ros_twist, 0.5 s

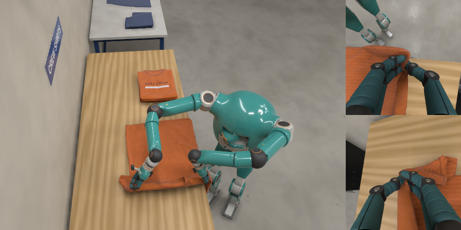R 697 -334 907, 54 -27 -80, -70 -67 -25, 0, tips 0 -4 145, 12 2 147, -12 4 147. L 439 -24 910, -20 28 -94, 74 67 4, 0, tips 0 6 145, 12 -4 147, -12 -2 147. Base. Camera 1344 272 2375, -60 -35 -72, -53 85 3

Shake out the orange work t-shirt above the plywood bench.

right_twist: {linear: {x: 0.034, y: 0.026, z: -0.056}, angular: {x: -0.25, y: 0.19, z: -0.12}}
right_gripper: {position: 0.000}
right_thumb: {thumb_x: 0.000, thumb_y: 0.000, thumb_z: 0.000}
right_index: {index_x: 0.000, index_y: 0.000, index_z: 0.000}
right_middle: {middle_x: 0.000, middle_y: 0.000, middle_z: 0.000}
left_twist: {linear: {x: 0.034, y: 0.027, z: -0.058}, angular: {x: -0.36, y: 0.27, z: 0.08}}
left_gripper: {position: 0.000}
left_thumb: {thumb_x: 0.000, thumb_y: 0.000, thumb_z: 0.000}
left_index: {index_x: 0.000, index_y: 0.000, index_z: 0.000}
left_middle: {middle_x: 0.000, middle_y: 0.000, middle_z: 0.000}
cmd_vel: {linear: {x: 0.000, y: 0.000}, angular: {z: 0.000}}
